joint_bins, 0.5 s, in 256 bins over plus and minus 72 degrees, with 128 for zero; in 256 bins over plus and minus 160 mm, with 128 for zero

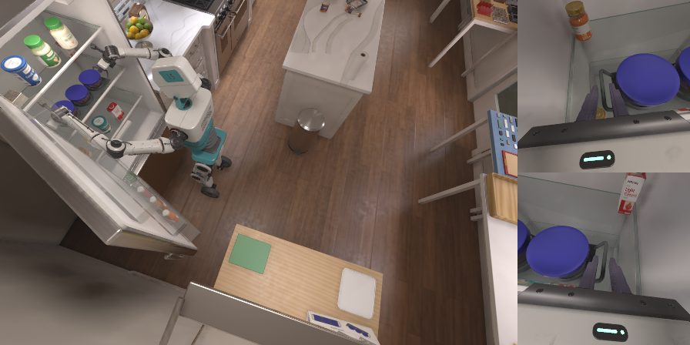R joints 111 14 -77 61 -114 84 -134, 701 -96 533, 71 0 -70, 0 -100 0, 26. L joints 129 41 -114 60 101 -63 16, 709 364 532, 71 -1 -71, -2 -100 -1, 26. Torso joints 378. Base. Camera -554 769 1704, 4 -38 -92, -96 -29 8

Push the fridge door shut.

136 137 132 156 134 145 144 52 147 140 125 158 124 118 145 52 128 128 128 128
